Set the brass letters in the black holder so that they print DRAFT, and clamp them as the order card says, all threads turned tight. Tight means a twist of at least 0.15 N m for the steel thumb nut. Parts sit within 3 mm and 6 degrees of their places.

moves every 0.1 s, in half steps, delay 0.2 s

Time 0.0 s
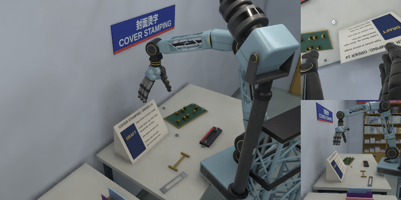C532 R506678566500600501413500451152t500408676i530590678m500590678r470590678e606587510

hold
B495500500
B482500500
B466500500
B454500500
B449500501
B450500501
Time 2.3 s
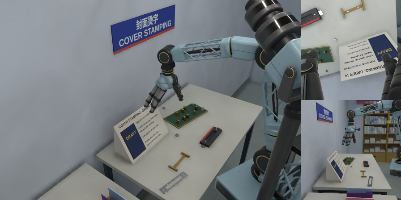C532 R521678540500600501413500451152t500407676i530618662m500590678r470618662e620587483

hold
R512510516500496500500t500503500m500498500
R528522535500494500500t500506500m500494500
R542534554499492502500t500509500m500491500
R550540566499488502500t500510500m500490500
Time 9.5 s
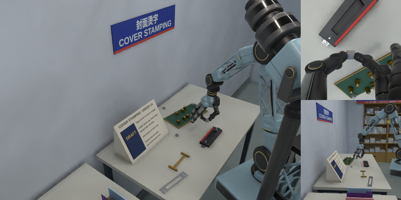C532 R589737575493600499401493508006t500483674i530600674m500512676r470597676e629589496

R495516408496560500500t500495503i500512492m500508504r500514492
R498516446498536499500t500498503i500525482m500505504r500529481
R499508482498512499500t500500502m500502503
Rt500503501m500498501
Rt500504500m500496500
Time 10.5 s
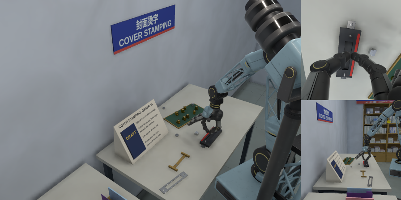C532 R588739554493600501415493553000t500488676i530624657m500509678r470624657e631586484

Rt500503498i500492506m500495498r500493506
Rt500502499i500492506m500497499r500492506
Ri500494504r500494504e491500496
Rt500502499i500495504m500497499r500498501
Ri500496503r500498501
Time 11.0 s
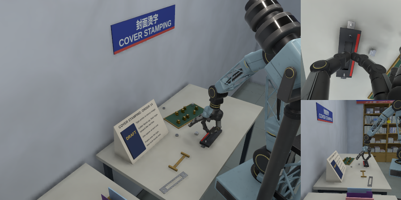C532 R588739554493600501415493553000t500488676i530613665m500508678r470613666e630586483

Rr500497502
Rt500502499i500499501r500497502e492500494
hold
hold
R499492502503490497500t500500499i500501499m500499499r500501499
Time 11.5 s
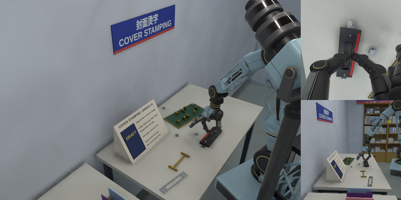C532 R587739554493600501415493553000t500488676i530610668m500508678r470610668e628586482

R497486503509476495500t500493500i500507495m500508500r500507495
R488480508514462493500t500485500i500513490m500516500r500513491
R480482515517450492500t500484501i500513490m500518501r500512491
R473486521521442492500t500488500r500508493
R470492524523440493500
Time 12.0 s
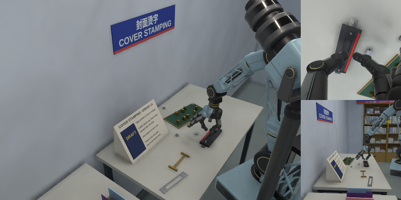C532 R585736556496600508404494529021t500477676i530621660m500521678r470621660e629585479

R470498524524438495500m500502500
R471504526524440500500t500499500
R474510524523444503500
R478512519522446505500
R485514515517456505500
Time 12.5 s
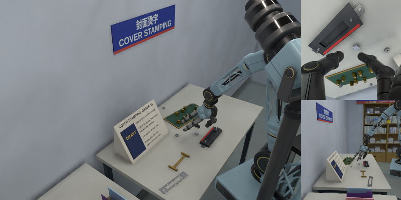C532 R577736562490596525404497473033t500471676i530624657m500527678r470624657e629585478

R492514508513470506500
R498514504508480506500
R497510503506482505500
R497510503507480503500
R497512503507480503500
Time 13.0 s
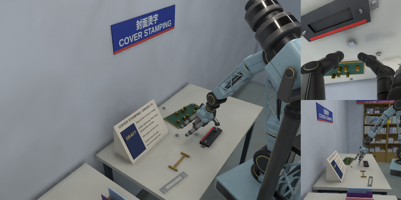C532 R575739565478592531415498447033t500471676i530624657m500527678r470624657e629586481

R498510504505484504500
R499506502505488504500e503500512
R500506500503490503500
R498506499504490502500
R501506503504492502500
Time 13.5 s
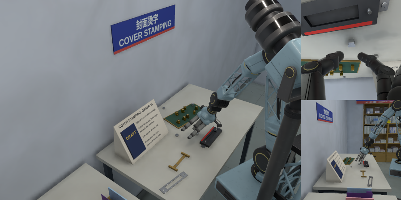C532 R574741565471590532424499435033t500471676i530624657m500527678r470624657e630586485

R500506500503490503500
R500506500503490503500e516504514
R499506502503490503500
R498504499502492501500
R500502500
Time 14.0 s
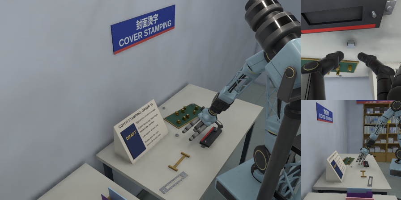C532 R574743566467589532429499429033t500471676i530624657m500527678r470624657e634587489

hold
hold
hold
R500504500498498499500
R500508500496498498500
R502510501495498496500
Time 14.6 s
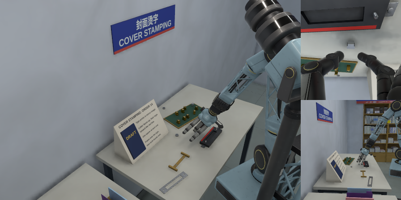C532 R574744566467589532430499428033t500471676i530624657m500527678r470624657e634587490

R500510500494498493500
R501512498494498493500
R503520499
R504526500498500499500
R503526499498500499500
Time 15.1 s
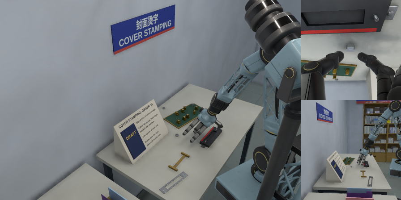C532 R574747565470591527432499427033t500471676i530624657m500527678r470624657e630588492

R500520500e507506529
Re507504518
hold
hold
hold
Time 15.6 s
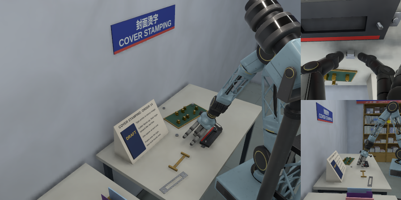C532 R575752566470592526432499427033t500471676i530624657m500527678r470624657e631589498

R500500500
R500504500
R500506500
R500506500
R501506498
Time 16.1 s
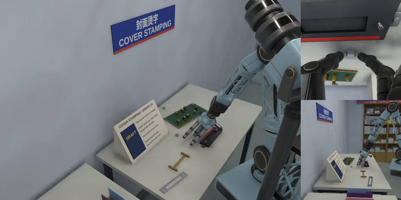C532 R574752565470592526432499427033t500471676i530624657m500527678r470624657e631590499

R501506498e510504513
R500506500e510504513
R500500500
hold
hold
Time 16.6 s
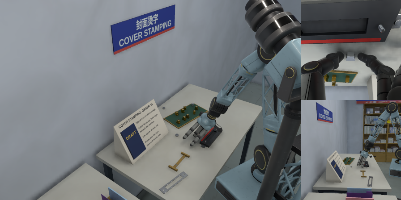C532 R574753565470592526432499427032t500471675i530624657m500527678r470624657e632590501

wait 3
R498500504
R498500505
R496500505
hold
hold
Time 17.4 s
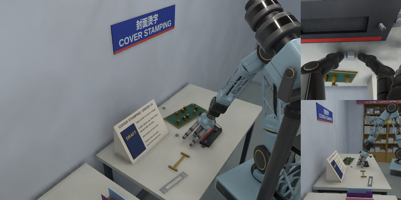C532 R574753566470592526432499427033t500471676i530624657m500527678r470624657e632590501

hold
Rt500503501m500496500
Rt500504500m500494499
Rt500505500m500494500
R500500500t500505500m500495500
Rt500505500m500495500
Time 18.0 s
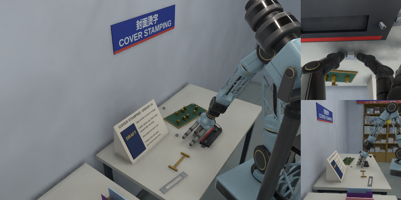C532 R574753566470592526432499427025t500474676i530624657m500522678r470624657e632590501

Rt500505500m500495500
Rt500505500m500495500
Rt500502500m500498500
Rt500503499i500499501m500495498r500499501
Rt500506497i500495504m500490495r500496504
Rt500509496i500493506m500486494r500493506
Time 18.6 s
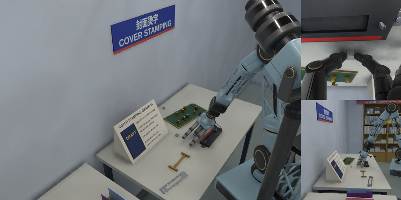C532 R574753566470592526432499427016t500479676i530625657m500518679r470624657e632590501

Ri500493506m500488495r500492506
R500492500i500492506m500488495r500492506
R500478500i500492506r500492506
R500468500i500492506r500492505
R500468500497502497500i500492505r500492505
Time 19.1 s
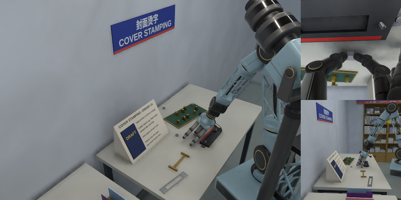C532 R574752566470592526432499427013t500480675i530615665m500516677r470615664e631590499

R499470502495504496500r500492505
R497468501495504496500i500497502r500492505
R500468500494504495500i500495503r500492505
R494472508488508492500r500491504e497498488
R487472518483514488500i500498501e488502503
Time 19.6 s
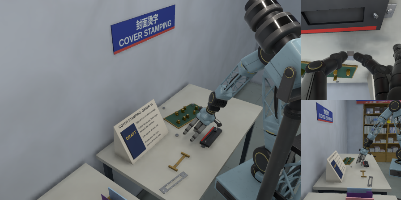C532 R574744566473593524430498428013t500480675i530606671m500516677r470603672e629587488

R485472524482516486500i500499500r500496502
R476476533479518484500
R470480543472522483500i500498501
R463490554468524484500i500496502
R462496555466526483500
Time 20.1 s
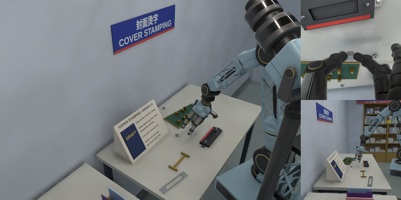C532 R570737572486598511421496439013t500480675i530602673m500516677r470595676e622589494

R462500555465526485500
R462502555466524487500
R463502554465524489500i500498501
R463502554465524491500
R464502556464524493500
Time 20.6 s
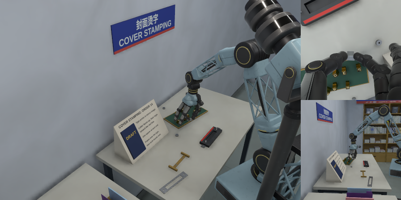C532 R561735585499598482408492461013t500480675i530598675m500516677r470595676e607602518

R466504557465526495500
R465504554464526497500
R465504554463526499500
R465506554463524499500e477598591
R467508555462526501500e484604589
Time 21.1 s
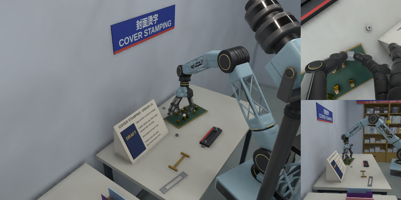C532 R552735599497588453402489486013t500480675i530597676m500516677r470595676e599623542

R466512553462526503500
R470518552463526505500
R476528544466524507500
R482536531470522509500
R488544517477516507500
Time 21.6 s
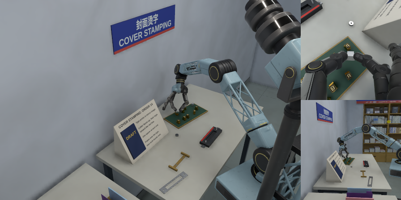C532 R543738612484568429401489512013t500480675i530597676m500516677r470595676e597650564

R497550507487510505500
R500542500494506504500
R501530498
R500516500
hold
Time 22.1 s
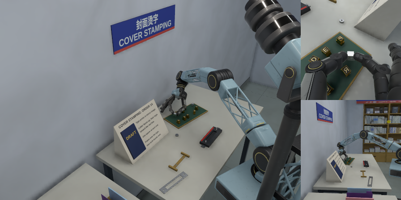C532 R541748615474557422403488523013t500480675i530596676m500516677r470595676e599663571

hold
hold
R500502500
R500506500
R500508500
R500508500
